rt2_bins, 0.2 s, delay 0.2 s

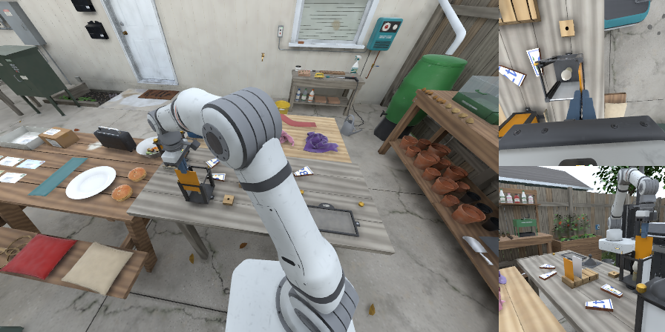R 439 450 266, 0 0 -100, -100 8 0, 2. Base. Camera 4 156 760, 69 5 -72, 7 -100 0

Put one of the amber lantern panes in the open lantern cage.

0 128 128 109 128 128 128 255 128 128 128
